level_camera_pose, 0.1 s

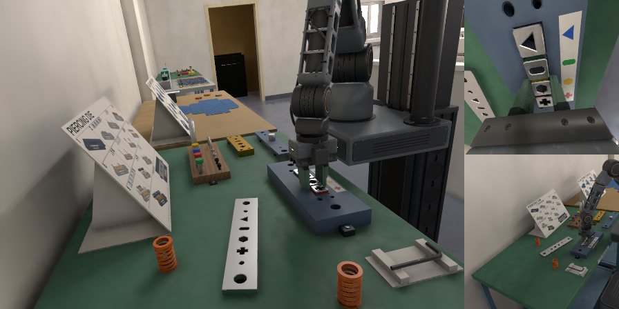R 156 321 640, -1 100 -1, 98 1 20, 30. Base. Camera 371, -4 34 94, 99 11 0
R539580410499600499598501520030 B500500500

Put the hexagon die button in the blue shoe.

R539580410500600499598501520040
